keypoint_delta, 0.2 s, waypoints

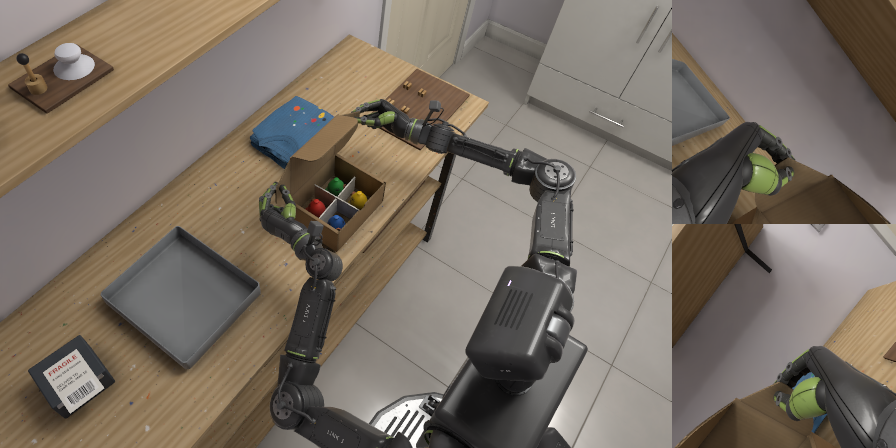R 82 1019 1050, -97 -1 -25, -25 -1 97, 0, tips 15 39 123, 23 52 125, 6 53 125, -9 41 58, -21 40 52. L -102 1017 807, -2 0 100, 100 0 2, 0, tips 15 -40 124, 24 -53 125, 7 -55 125, -10 -41 58, -21 -40 52. Base. Camera 2015, 2 82 57, 100 -3 0

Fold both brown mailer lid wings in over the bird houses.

R499501488498501504499501504t502518493i498490496m500491496r499501499l500500500 L512500502494501500494501499t502482493i497510496m498510495r500500499l500499499 B500500500
